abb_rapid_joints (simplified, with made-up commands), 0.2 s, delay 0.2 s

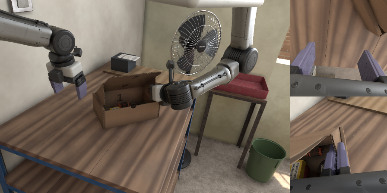R joints -5 23 -85 105 -71 -99 104, 195 -81 955, 90 -27 -33, -30 -95 -3, 2. L joints 51 55 -101 124 44 -61 16, 302 210 988, 3 -15 -99, -89 -45 4, 84. Torso joints 590. Base. Camera -322 477 1329, 63 -62 -47, -67 -74 8
T_ROB_R: MoveAbsJ [-4.5,22.8,-84.6,104.5,-71.4,-98.5,103.8], v10, fine, tool0;
T_ROB_R: g_MoveTo 1.8;
T_ROB_L: MoveAbsJ [50.9,55.2,-101.4,123.9,44.3,-61.1,16.5], v10, fine, tool0;
T_ROB_L: g_MoveTo 84.0;
Set_torso [590.1];
Set_base [0.0,0.0,0.0];

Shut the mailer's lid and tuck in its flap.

T_ROB_R: MoveAbsJ [-4.5,22.8,-84.6,104.5,-71.4,-98.5,104.0], v10, fine, tool0;
T_ROB_R: g_MoveTo 0.4;
T_ROB_L: MoveAbsJ [62.8,38.8,-103.1,100.3,84.0,-77.8,-19.5], v500, fine, tool0;
Set_base [-0.1,0.2,0.0];
